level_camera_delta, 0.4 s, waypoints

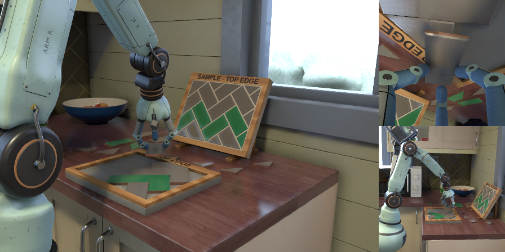R -94 273 994, 2 94 35, -93 -12 36, 38, tips 0 -30 146, 24 18 146, -19 11 144. Base. Camera 359, 0 22 98, 100 -1 0

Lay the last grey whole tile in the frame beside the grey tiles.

R459518500498494500486t500507498i494493497m501500499 B500500500
